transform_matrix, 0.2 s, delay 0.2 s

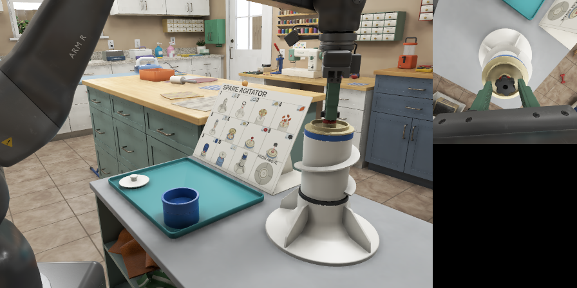R 368 -557 285, 0 0 -100, 96 -28 0, 46. Base. Camera -296 -319 437, 95 0 -31, -1 -100 -2
matrix: 0.277 0.961 -0.002 0.368 0.961 -0.277 0.004 -0.557 0.004 -0.003 -1.000 0.285; gripper: 0.046
base: 0.000 0.000 0.000

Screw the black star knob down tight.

matrix: 0.228 0.974 -0.002 0.369 0.974 -0.228 0.005 -0.557 0.005 -0.003 -1.000 0.286; gripper: 0.028
